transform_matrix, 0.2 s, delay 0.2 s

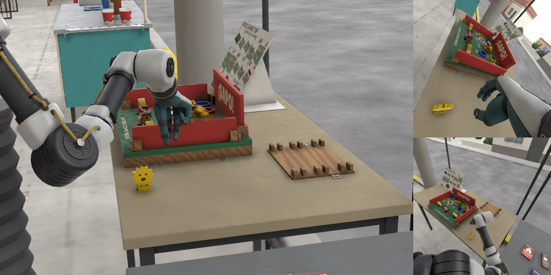R 432 -313 135, 0 0 -100, 94 33 0, 23, tips 15 28 125, 24 66 125, 6 67 125, -10 40 66, -22 39 59. Base. Camera -688 -1201 600, 78 54 -31, 56 -83 -4
matrix: -0.330 0.944 -0.003 0.432 0.944 0.330 0.000 -0.313 0.001 -0.003 -1.000 0.135; gripper: 0.023; thumb: 0.015 0.028 0.125; index: 0.024 0.066 0.125; middle: 0.006 0.067 0.125; ring: -0.010 0.040 0.066; little: -0.022 0.039 0.059
base: 0.000 0.000 0.000

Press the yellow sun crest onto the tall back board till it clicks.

matrix: -0.613 0.790 0.001 0.404 0.790 0.613 0.004 -0.282 0.003 0.003 -1.000 0.120; middle: 0.006 0.066 0.125; little: -0.021 0.039 0.059
